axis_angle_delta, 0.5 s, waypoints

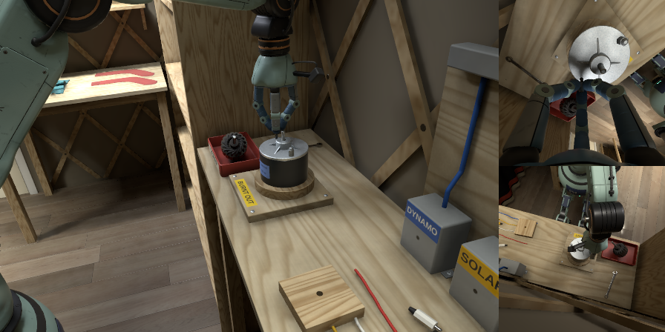R 519 191 140, 0 1 -100, -98 -18 0, 5, tips 0 -11 146, 8 5 146, -9 5 146. Base. Camera 286 -496 442, 21 85 -48, 96 -27 -6

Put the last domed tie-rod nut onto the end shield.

position: 0.0 0.0 -0.5; rotation: 0.73 -0.45 -0.51 0.2; gripper: 0.0; thumb: 0.0 1.0 -0.5; index: -1.4 -0.8 -0.9; middle: 1.2 -0.7 -0.7
base: 0.0 0.0 0.0
